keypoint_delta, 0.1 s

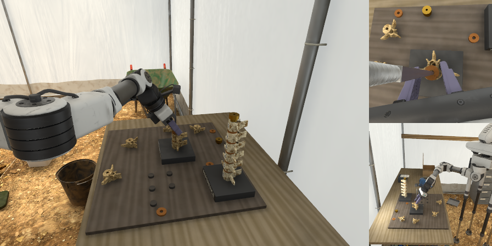R -30 389 731, 48 84 23, 43 0 -90, 36. Base. Camera 502, 0 45 89, 100 0 0

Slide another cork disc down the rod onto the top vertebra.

R501502500500500496496500504 B500500500
